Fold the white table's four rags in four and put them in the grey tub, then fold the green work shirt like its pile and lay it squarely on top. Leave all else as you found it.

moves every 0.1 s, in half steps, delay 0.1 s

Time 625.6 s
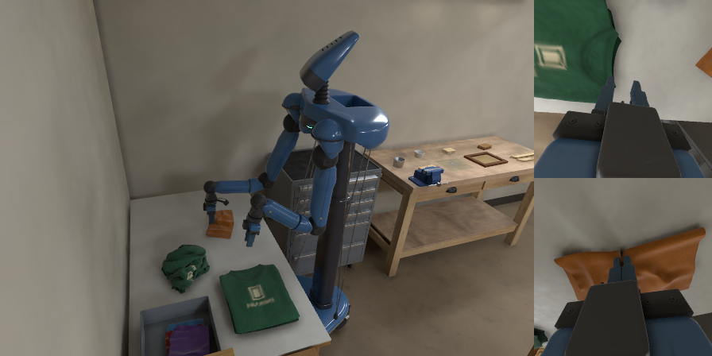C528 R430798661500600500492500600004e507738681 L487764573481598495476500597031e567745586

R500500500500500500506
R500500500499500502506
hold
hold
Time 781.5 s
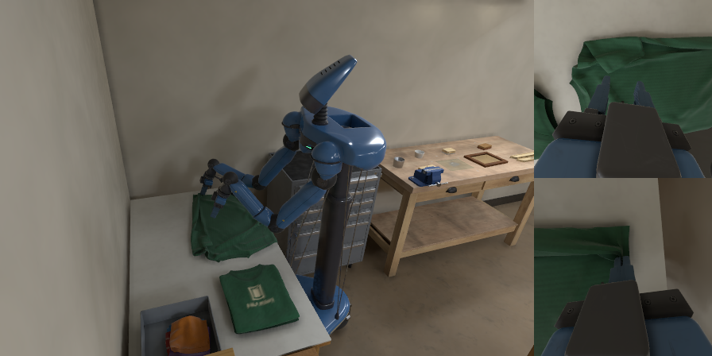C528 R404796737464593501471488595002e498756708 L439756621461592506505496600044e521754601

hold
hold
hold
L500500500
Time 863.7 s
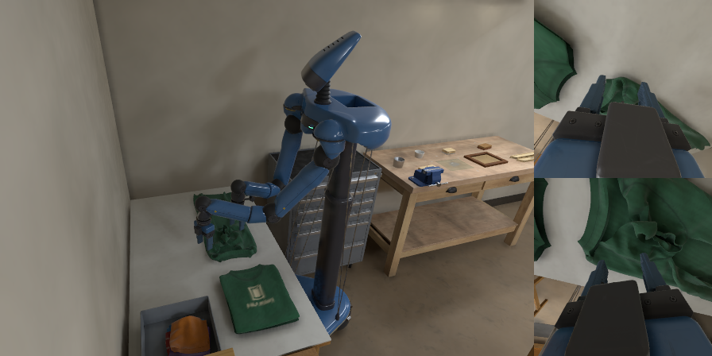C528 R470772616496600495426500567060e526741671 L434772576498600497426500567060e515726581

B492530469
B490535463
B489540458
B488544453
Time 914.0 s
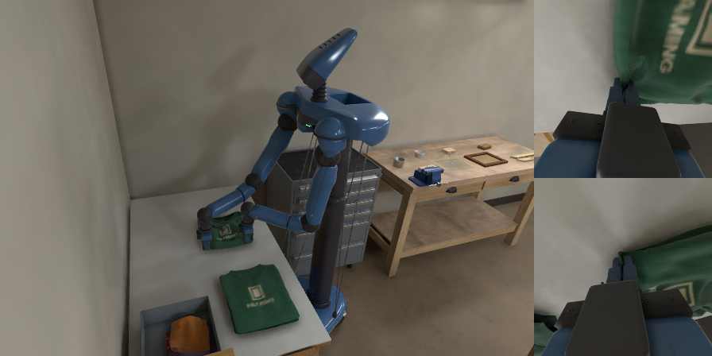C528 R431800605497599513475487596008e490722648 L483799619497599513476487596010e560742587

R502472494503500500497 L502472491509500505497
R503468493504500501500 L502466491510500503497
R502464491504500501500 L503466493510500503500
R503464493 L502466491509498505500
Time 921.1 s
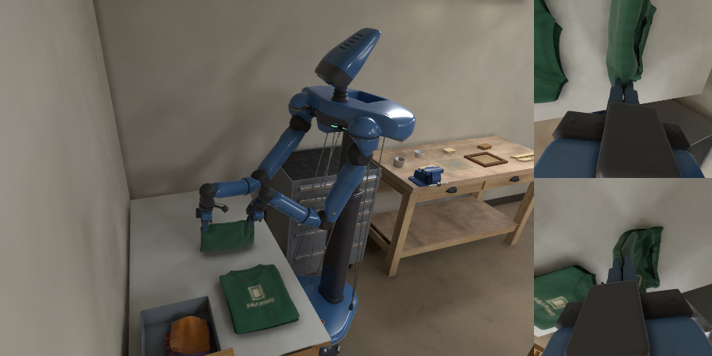C528 R433754585487598512476485596007e499708633 L486754598464590526481466592008e578738588

R502496501 L502496501
R500486500e500488500 L500486500e500488500
R500472500e500470500 L500470500e500470500
R500456500e500458500 L500456500e500458500
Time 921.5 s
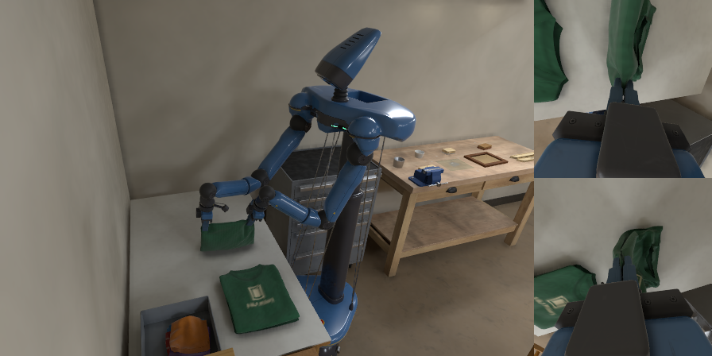C528 R434753585487598512476485596007e499707633 L486752598464590526481466592008e578737588

R502448501e498456499 L502448501e497456500
R502448501e498458499 L502448501e496458499
R500456500e500460500 L502458501e500460500
R500460500e500460500 L500462500e500460500
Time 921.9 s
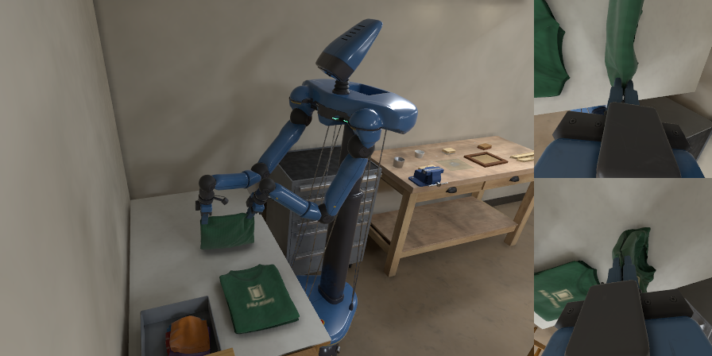C528 R434742585487598512476485596007e499698632 L486742598464589526481466592008e577727588

R500462500e500460500 L500460500e500460500
R500466500e500460500 L500464500e503460500
R502476501e502466501 L502476501e507466501
hold
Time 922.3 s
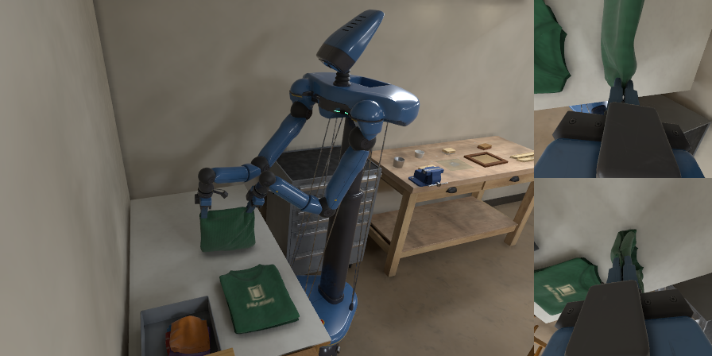C528 R433734585487598512476485596007e498689632 L485733598464590526481466592008e577719588

hold
hold
hold
hold
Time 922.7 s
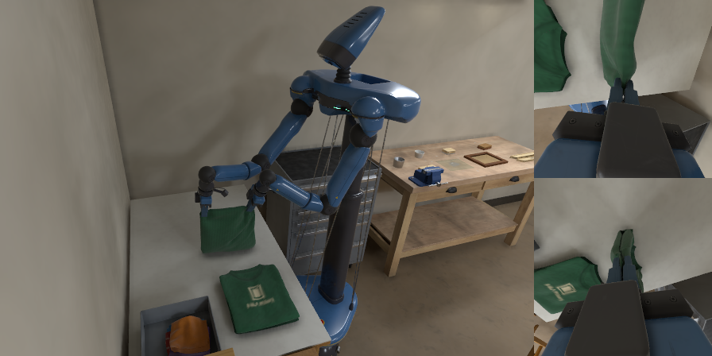C528 R434733585487598512476485596007e499687633 L486733598464590526481466592008e578717588

hold
hold
hold
hold
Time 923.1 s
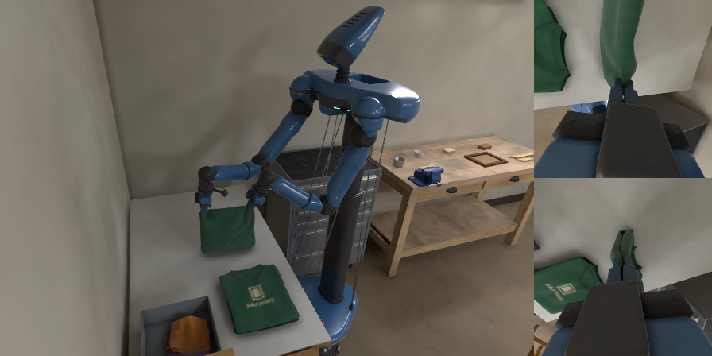C528 R434733585487598512476485596007e499687633 L486732598464590526481466592008e578717588

hold
hold
R500482497497500503500 L501484496497500503500
R501466496493500505500 L502468494495498506500
R502462494492498504500 L504460495494498508500
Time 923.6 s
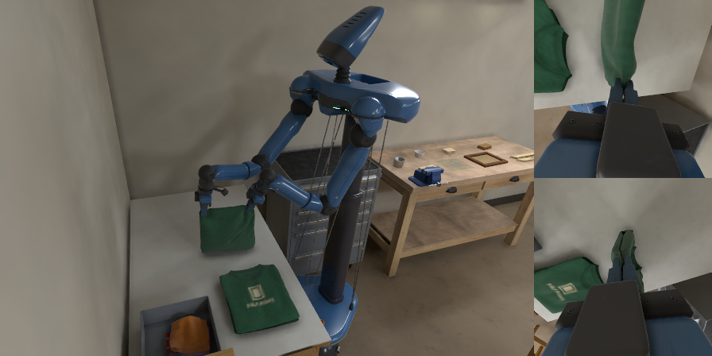C528 R433731585485598510476486596007e499687633 L486730598462589525481467592008e578717588

R504462495492498504500 L504460495494498508500
R502460494493500505500 L501462496494498508500
R499462494493500505500 L501464496494498508500
R499460494493500505500 L501462496494500508500
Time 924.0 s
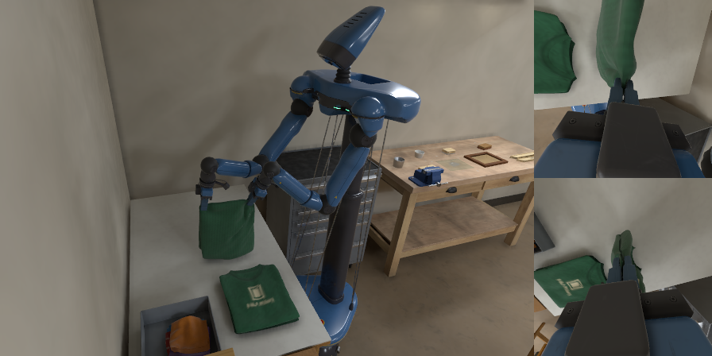C528 R434722583482598504476491597007e500689633 L486722597457588519481470594008e577716588

R502462494493500505500 L501462496494500508500
R502462494492498504500 L502462494494498508500
R502462494492498504500 L502462494494498508500
R501460496492500507500 L502462494494498508500
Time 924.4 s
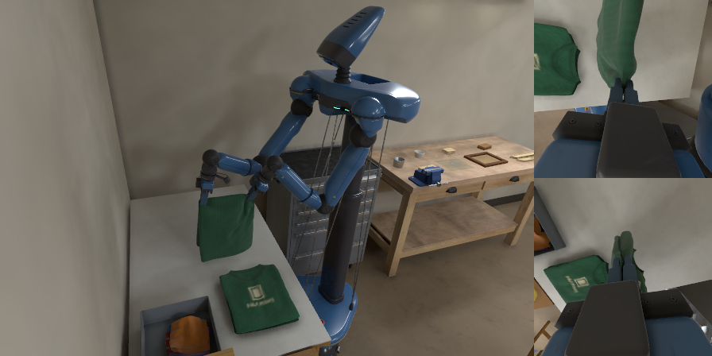C528 R434714582479598498475496597007e500689633 L486714595452586515482474595008e575716588

R501462496493500505500 L501466496495498506500
R500478497496500502500 L501478498496500505500
hold
R500500500 L500498500
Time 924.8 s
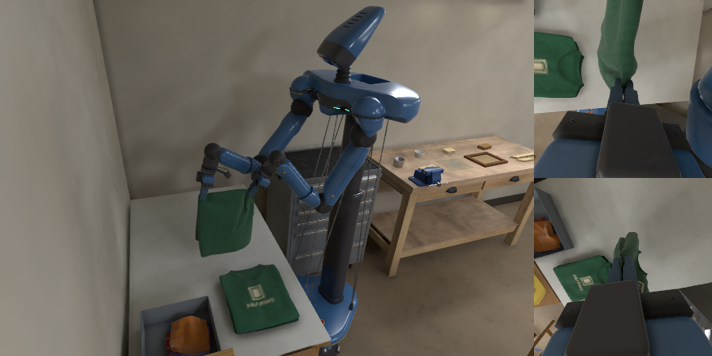C528 R434708581476597494476500597007e499688633 L487708594448585511482476596008e573715589

hold
hold
hold
hold
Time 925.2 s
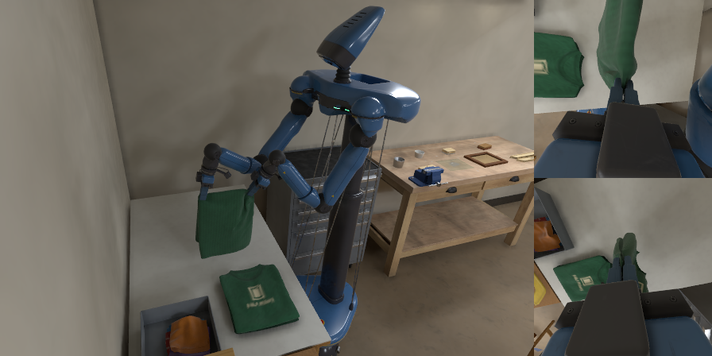C528 R434708581476597494476500597007e499688633 L486708594448585511482476596008e573715589

hold
hold
R502498501 L502498501
hold
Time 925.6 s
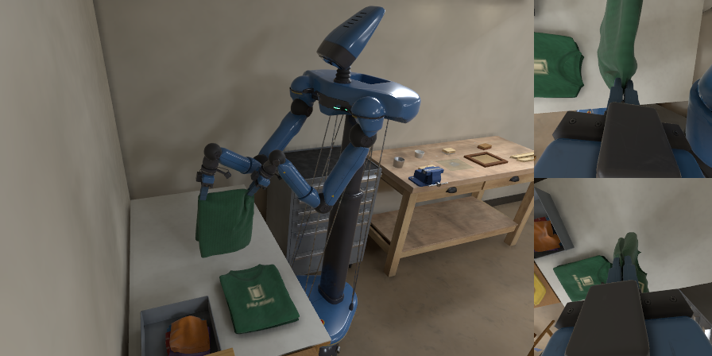C528 R434708581476597494476500597007e499688633 L486708594448585511482476596008e573715589

hold
hold
hold
hold
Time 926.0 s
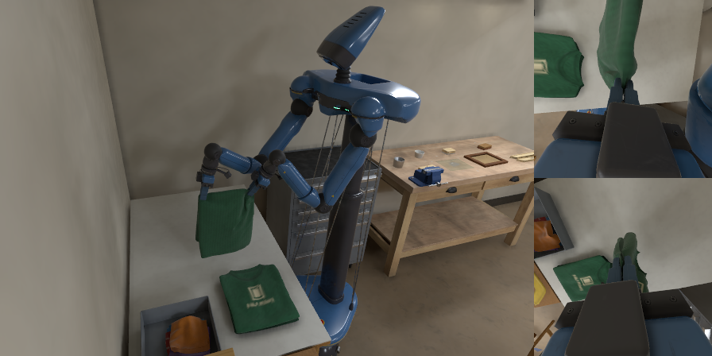C528 R434708581476597494476500597007e499688633 L486708595448585511482476596008e573715589

R500496497497496500500 L500494503502496501500
R502492494494492501500 L499490504502494501500
R502490494493492499500 L499490507503494503500
R502490494494494501500 L499490507504494501500
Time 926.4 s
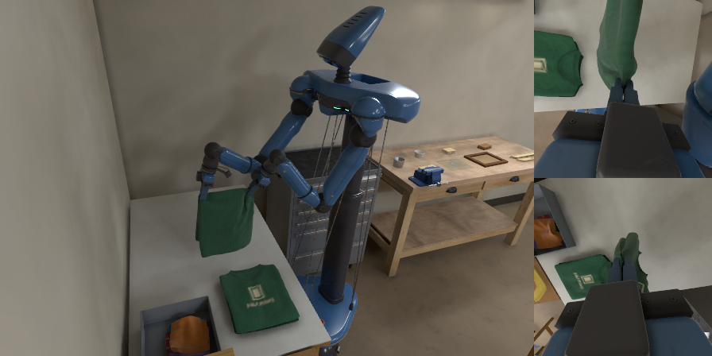C528 R434707580477597491472502596007e499689634 L486707595447584511480475595008e573715589

R502488494494492501500 L499490507503494500500
R502490494496492499500 L499490504502494501500
R500494497496496499500 L500494503502496501500
hold
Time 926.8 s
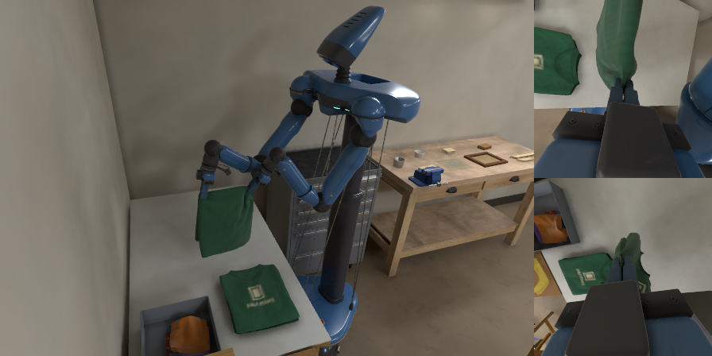C528 R435705579478596486467506594007e499688634 L486705596447584510476473593008e572714590

hold
hold
B500501500
B497508500
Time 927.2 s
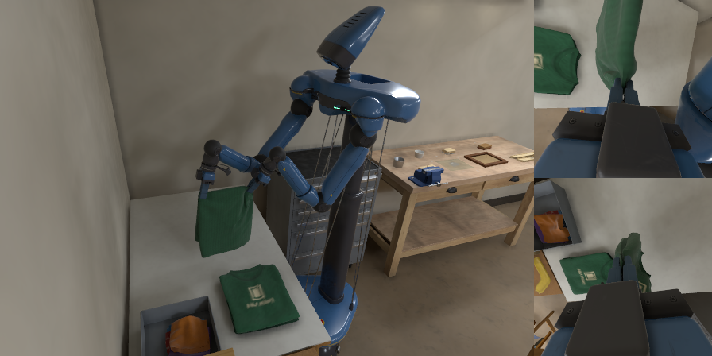C528 R435705579478596486467506594007e499689634 L486705596447584510475473593008e572714590

B493520500
B490531500
B488538500
B487541500
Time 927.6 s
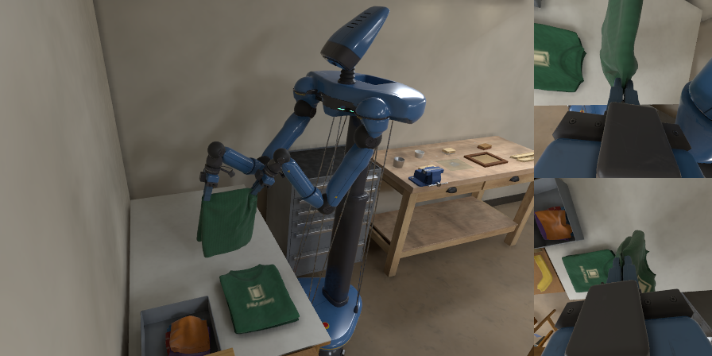C528 R441705574478596485467507594007e505689629 L492705591447584510475473593008e578714585

B488539500
B490533500
B492523500
B496511500
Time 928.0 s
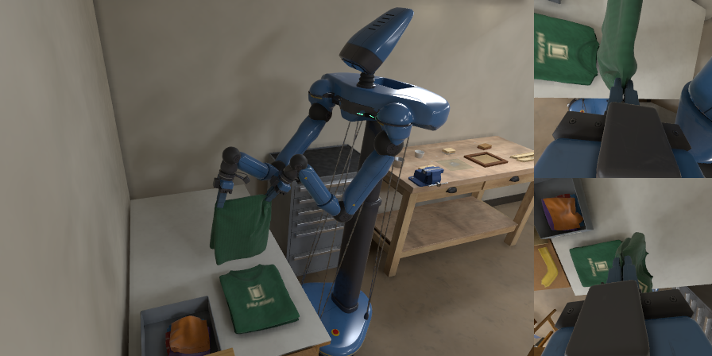C528 R457704560477596486467506594007e518689617 L508705577446584511475472593008e591714573

hold
hold
hold
hold
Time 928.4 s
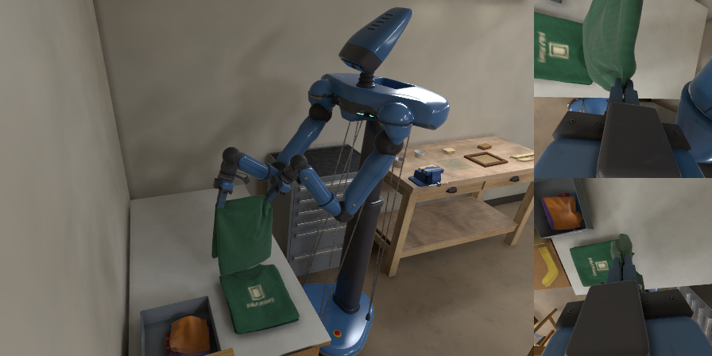C528 R456705561478596485467507594007e521689615 L507705578447584510475473593008e593714571

hold
hold
R503498500
hold
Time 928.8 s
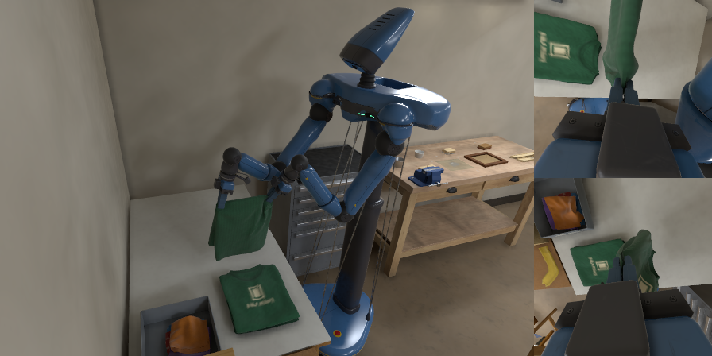C528 R457705560477596486467506594007e521689615 L508705577446584511475473593008e593714571

hold
hold
hold
hold
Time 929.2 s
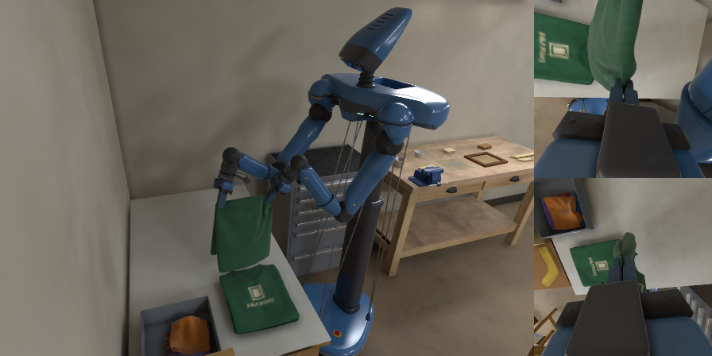C528 R456705561478596486467506594007e521689615 L507705578447584510475473593008e593714571

hold
hold
hold
hold
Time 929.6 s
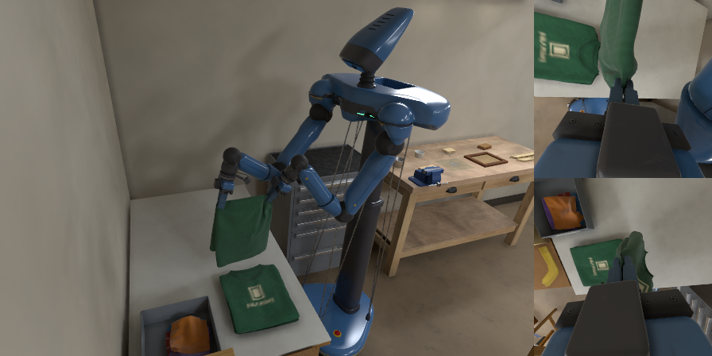C528 R457705560478596486467506594007e521689615 L508705577447584510475473593008e594714571

hold
hold
hold
hold
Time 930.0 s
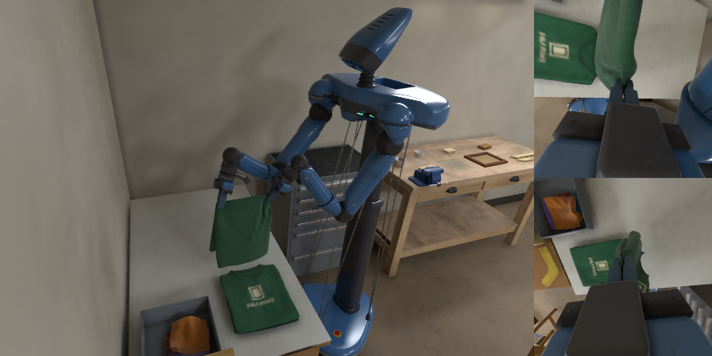C528 R456705560478596486467506594007e521689615 L508705578447584510475473593008e593714571

hold
hold
hold
hold
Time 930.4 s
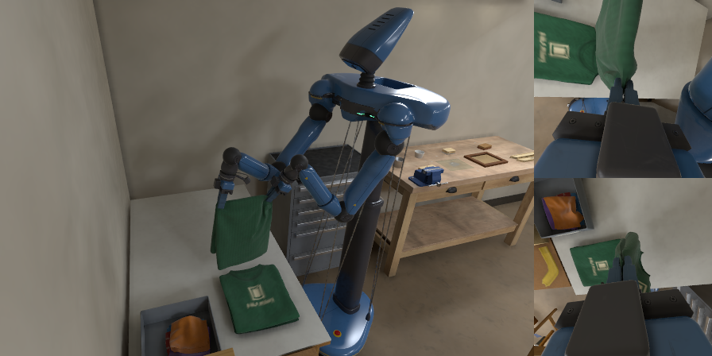C528 R457705560478596486467506594007e521689615 L508705578447584510475473593008e593714571

hold
hold
hold
hold
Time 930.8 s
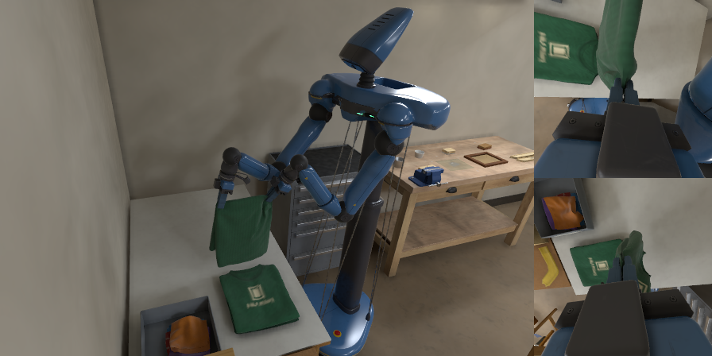C528 R456705560478596486467506594007e521689615 L508705578447584510475473593008e593714571

hold
hold
hold
hold
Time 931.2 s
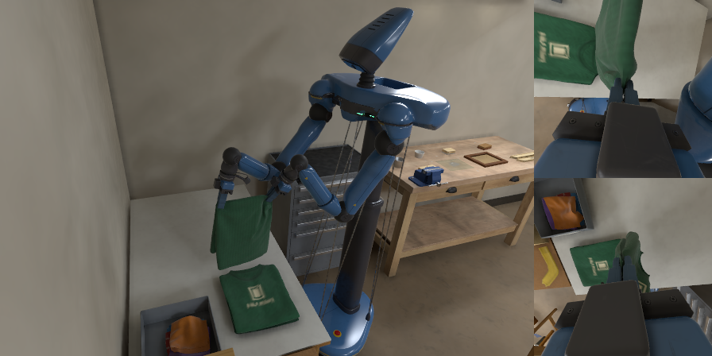C528 R456705560478596486467506594007e521689615 L508705578447584510475473593008e593714571

hold
hold
hold
hold
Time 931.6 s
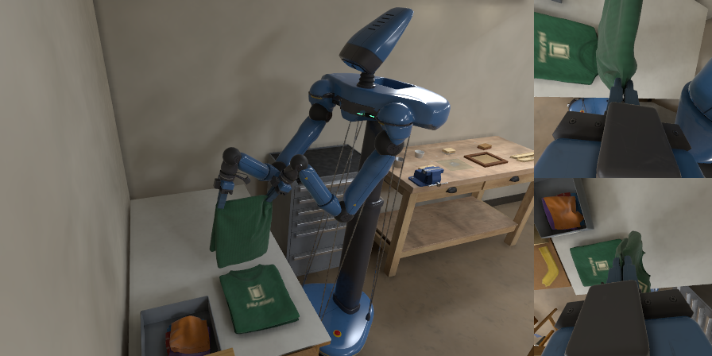C528 R457705560478596486467506594007e521689615 L508705578447584510475473593008e593714571

hold
hold
hold
hold
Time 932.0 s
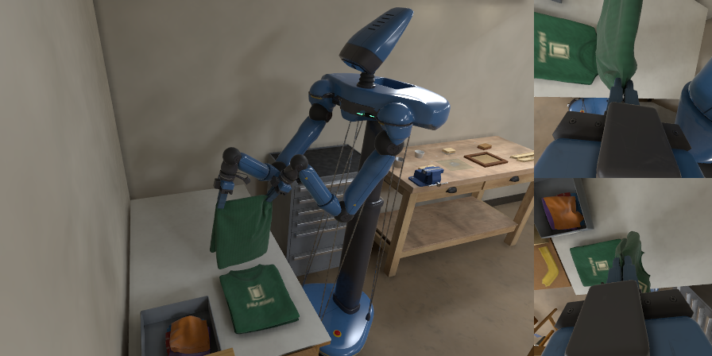C528 R456705560478596486467506594007e521689615 L508705578447584510475473593008e593714571

hold
hold
hold
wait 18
R503508493503500497500 L503508493501500498500
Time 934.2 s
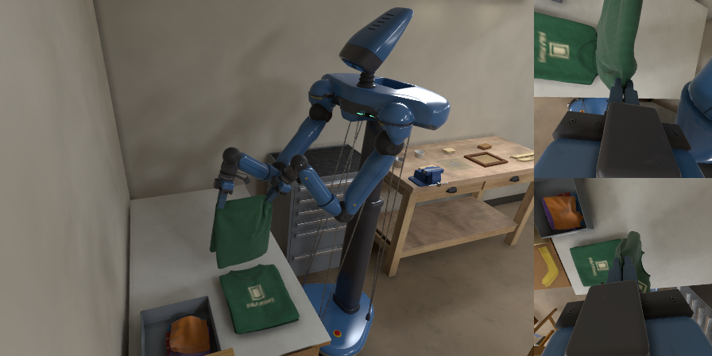C528 R456705560478596486467506594007e521689615 L508705578447584510475473593008e593714571

R507516482503500493500 L507518482503502497500
R508520478505500491500 L508520478504502495500
R508520478505500491500 L508518478504502495500
R509520479505500491500 L506518479504502495500
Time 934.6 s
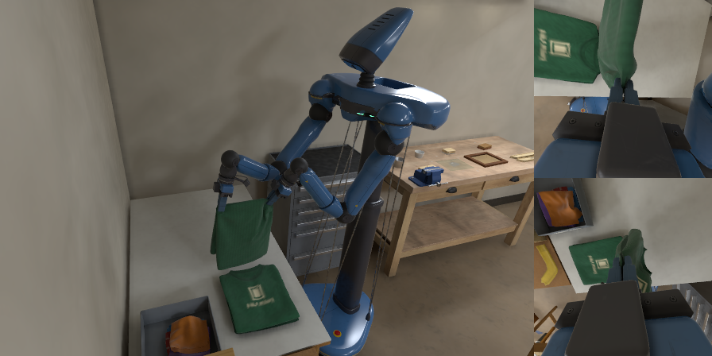C528 R457708557482598488468505594007e520686613 L509708575449585512475472593008e595715569

R508520481505498491500 L508520481
R508518481505498491500 L508520481503500497500
R508516481503500493500 L508520481505500497500
R508518481504500495500 L506518479505502497500
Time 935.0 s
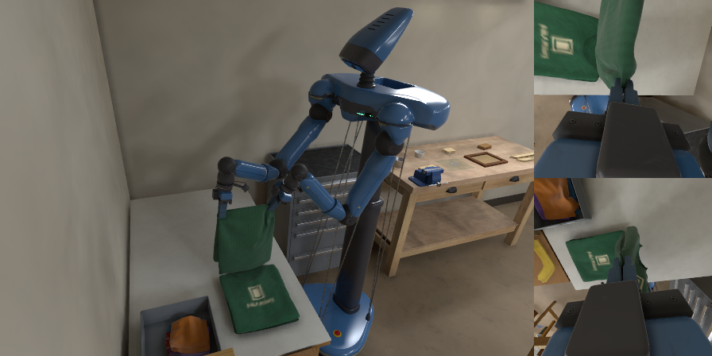C528 R459713553489599492467504594007e519682610 L510713570452586515476470592008e598716567

R508518481505500497500 L508518481504502495500
R508518481505500497500 L508518481504502495500
R506518479504500495500 L506518479505502497500
R506520479504500495500 L506518479505500497500
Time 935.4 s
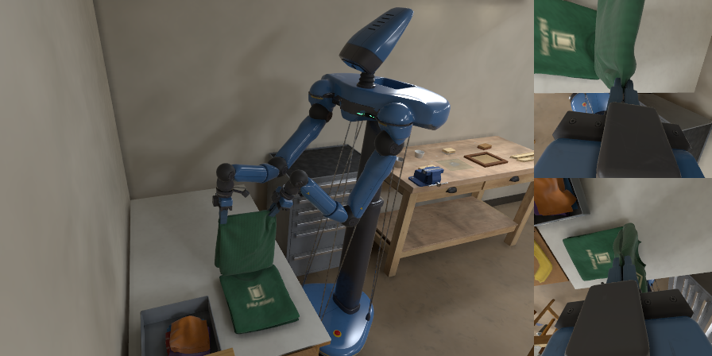C528 R461717548493600496468501595007e519678607 L512717566455587519476468592008e599716566

R506518479 L508520481504500495500
R508518481502500501500 L508520481504502495500
R506516479502500504500 L508518481503502497500
R506516479502500504500 L508518481503500497500
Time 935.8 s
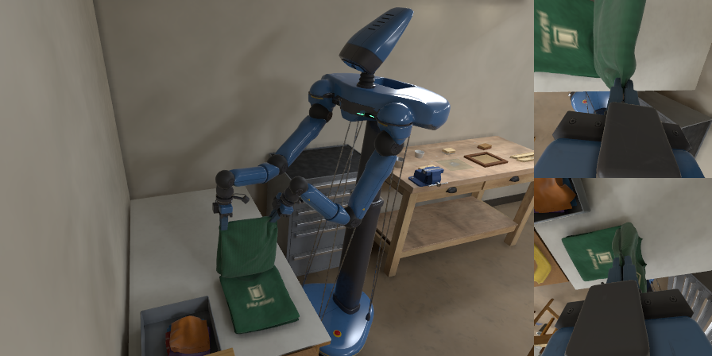C528 R462722544494600499468499595007e518674603 L513722561458588522475465591008e601717564

R508518481501500506500 L509518479504500495500
R508518481501500506500 L508516481504502495500
R508518481502500504500 L507516482503502497500
R504508488 L504510488501500498500
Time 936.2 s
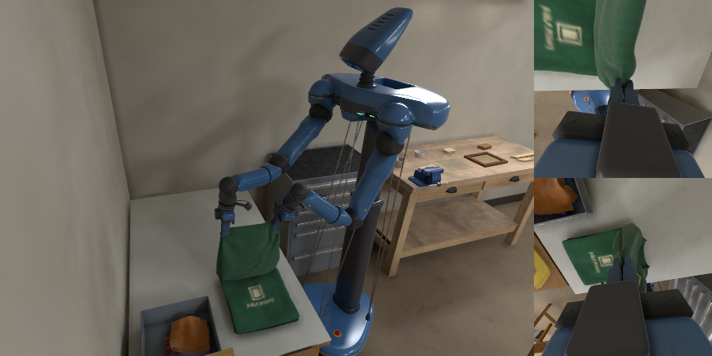C528 R464726539491600500468497595007e520672600 L515726556461589525475464590008e602717562

hold
hold
hold
hold
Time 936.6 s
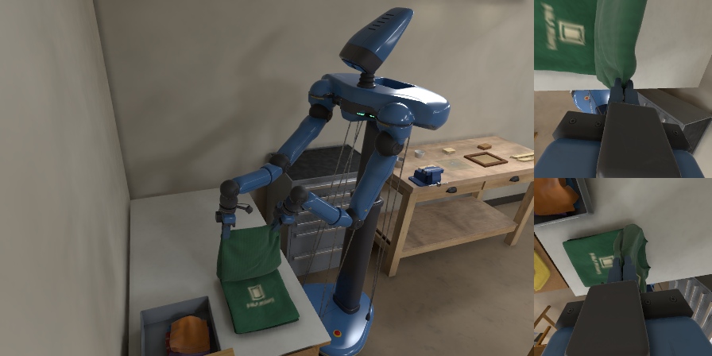C528 R464727537490599501468496595007e520670599 L515727555462589525475464590008e602717562

hold
hold
hold
hold
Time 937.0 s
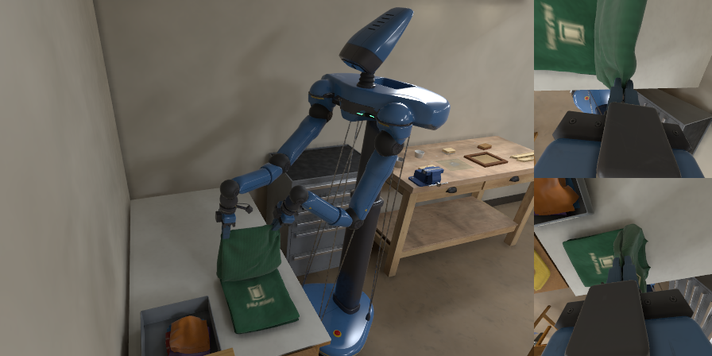C528 R464727538490599501468496595007e520671599 L515727555462589525475464590008e602717562

hold
R505508491499498504500 L503508490500500497500
R508518481498498509500 L506516479501500493500
R509522476500500510500 L509520476501502493500
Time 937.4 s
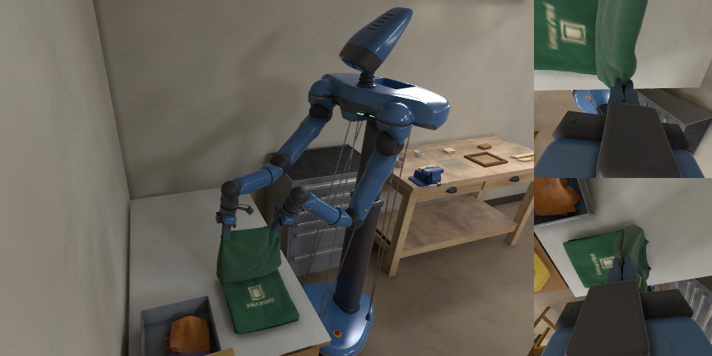C528 R465729536488599500468496595007e521671599 L516729553463590525474465590008e602717562

R507520475500500510500 L509520476499502494500
R509520473498500512500 L509520476499500494500
R507520475498500512500 L508520478501500493500
R508520478498498509500 L508520478501500493500
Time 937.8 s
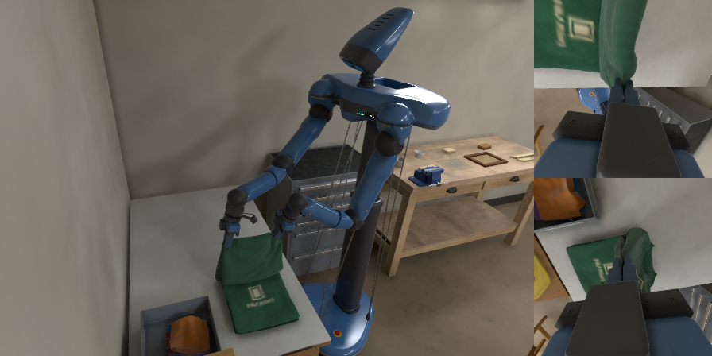C528 R466734531480598499468494595007e524670596 L517733548468591525473466590008e602717560

R508516478498498509500 L506518479499500494500
R504510488499500507500 L504510488
hold
hold
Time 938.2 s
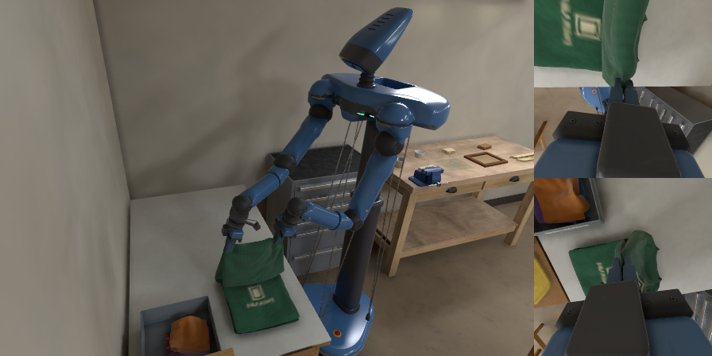C528 R467737527475597499468493595007e526668594 L518737544471592525473467590008e602716559

R500498500
hold
hold
L501500498501500498500
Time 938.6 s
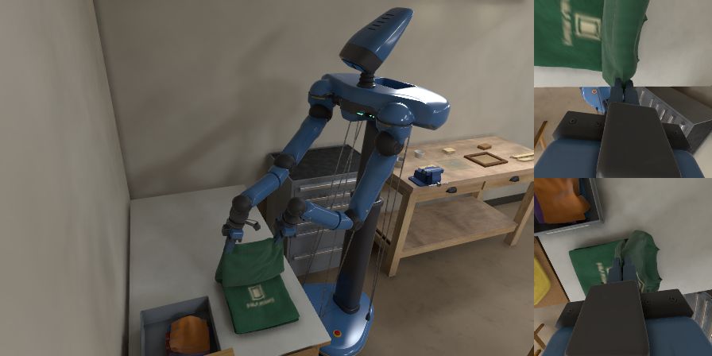C528 R467737527474597499468493595007e526668594 L518737545471592525473467590008e602716559

L502500501
R502500504 B501501500
R502498507 L502498507 B502502500
R504500508 L504498508 B503503500
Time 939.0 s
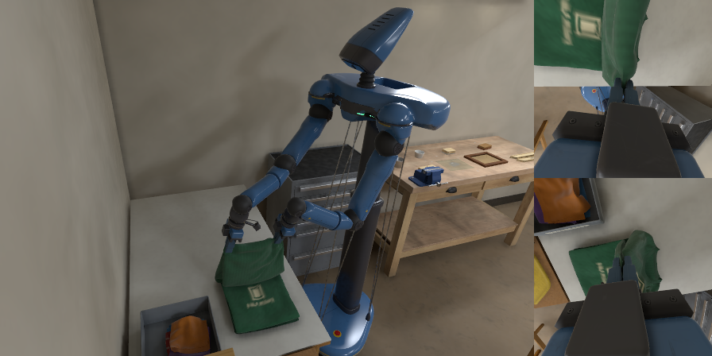C528 R467737527474597499468493595007e526669594 L518737544472593525472467590008e601716559

R502500510 L504500511 B504504500
R504500514 L504500514 B505505500
R506498515 L506500515 B506505500
R506500518 L506498518 B507506500
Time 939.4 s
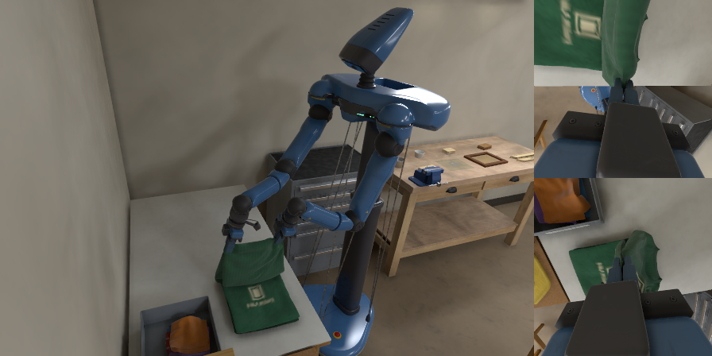C528 R468737527475597499468493595007e527675594 L519737545472593525472467590008e602717557

R506500521 L506498521 B508507500
R507500523 L508500522 B509508500
R508500525 L508500525 B510508500
R508500525 L508500525 B510509500
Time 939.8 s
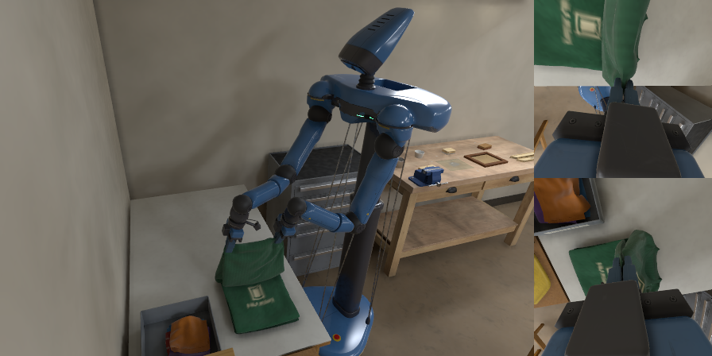C528 R468737527474597498468493595007e528682594 L519737545472593525472467590008e603718555

R509500528 L508500525 B511509500
R510500529 L510498529 B511510500
R509500530 L510498532 B512510500
R509500530 L510500532 B512510500
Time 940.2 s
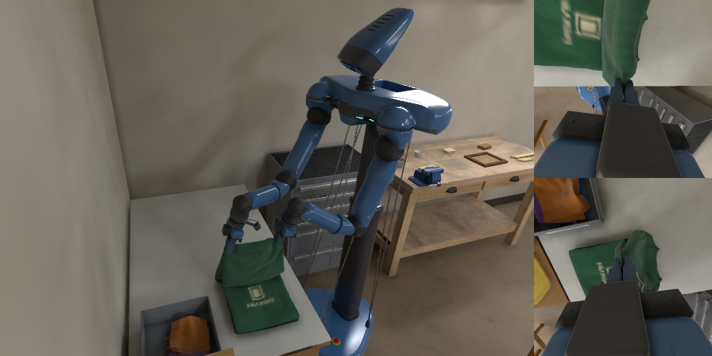C528 R468737527474597498468493595007e528689593 L519737545472593525472467590008e603718551

R510498532 L510500532 B512510501
R510500532 L510500532 B512511501
R510500532 L510498532 B513511500
R512500530 L510498532 B513511500
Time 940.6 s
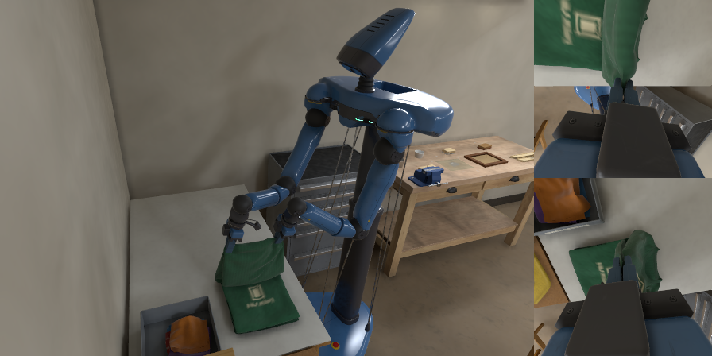C528 R468737527474597498468493594007e529696592 L519737545472593525472467590008e604719547

R509500530 L510500529 B512511500
R509500530 L510500529 B511511500
R510498532 L510498532 B511510500
R512498530 L510498532 B511509500
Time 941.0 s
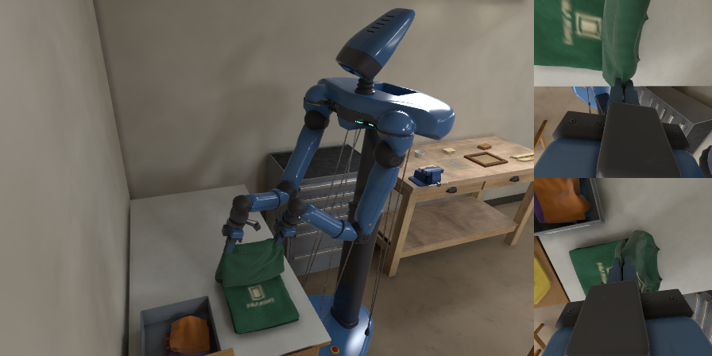C528 R468737527474597498468493594007e529701590 L519737544472593525472467590008e605720542

R509498528 L509498528 B511509500
R507500526 L508500525 B511509500
R508502525 L507500523 B510508500
R506500521 L508500522 B509508500
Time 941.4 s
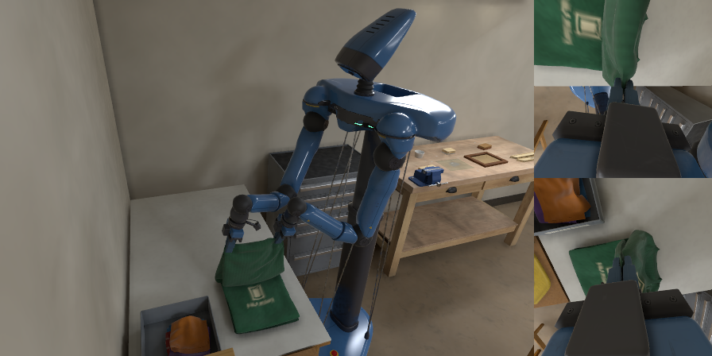C528 R468737527474597498468493595007e529704588 L519737545472593525472467590008e605720537

R506498521 L508498522 B508507500
R508498519 L508498519 B507506500
R507498516 L507498516 B506505500
R506500515 L504498514 B505505500
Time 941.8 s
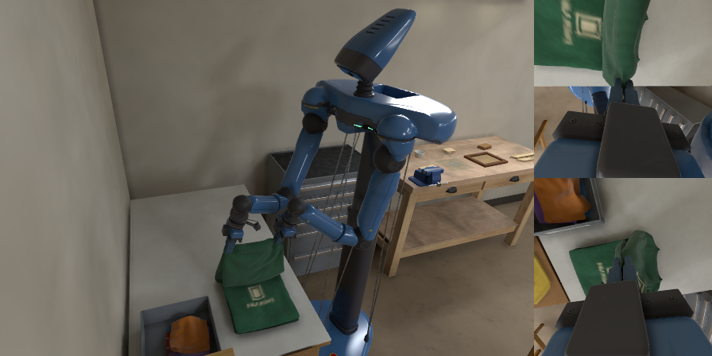C528 R468737527474597498468493594007e530707587 L519737544472593525472467590008e605720533

R503500513 L501500511 B504504500
R502498507 L502500510 B503503500
R502498504
B501501500
